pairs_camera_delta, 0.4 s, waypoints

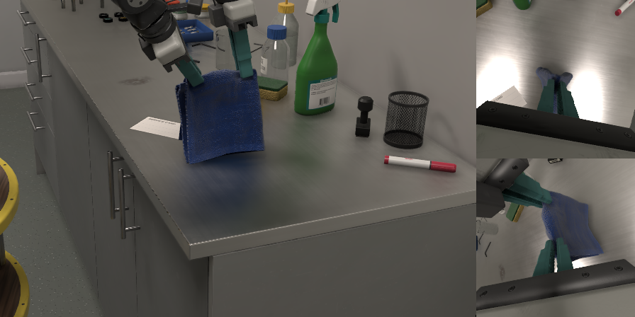R -82 -156 1386, 36 46 81, 29 77 -57, 7. L 12 -173 1426, 17 86 48, 34 40 -85, 9. Camera 1526, 3 -90 -43

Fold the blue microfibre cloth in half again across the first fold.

R: position x=-9 y=-24 z=+16 rotation rx=+3.5 ry=-0.5 rz=+1.3 grip=-1 | L: position x=-9 y=-24 z=+16 rotation rx=+0.1 ry=-0.1 rz=+0.1 grip=-2
